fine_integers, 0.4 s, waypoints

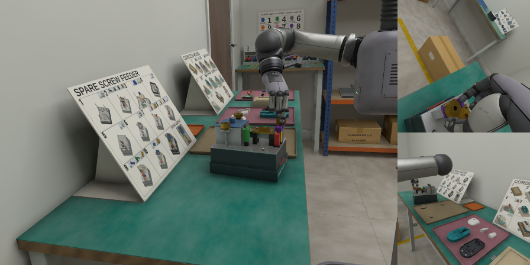R 329 166 141, 0 -1 -100, -25 97 -1, 18, tips 12 18 104, 12 61 106, 5 36 62, -8 34 55. Base. Camera 299 1001 369, 27 -91 -30, -96 -27 -6
32918,16607,14111,4014,-31134,215,1807,1217,1809,10420,1222,6122,10576,520,3630,6173,-807,3378,5497,0,0,0

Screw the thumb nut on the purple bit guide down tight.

32811,16694,13713,14040,-28066,-81,1826,1217,1804,10421,1214,6054,10576,513,3650,6149,-805,3378,5507,-4,-2,0
